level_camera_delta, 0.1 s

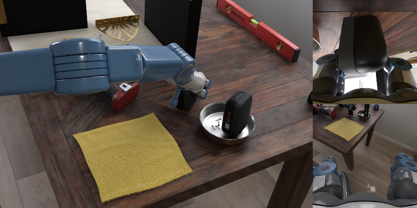R -161 599 300, 58 49 66, 78 -10 -61, 115, tips 0 -72 116, 15 70 117, -15 70 117. L 127 719 912, 26 77 58, -91 0 41, 40, tips 0 31 115, 16 -32 117, -15 -31 117. Camera 1546, 3 66 75, 100 -4 0

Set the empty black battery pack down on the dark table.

R499500500500500500500 L499505500500500500485t500478489i500520492m500519492
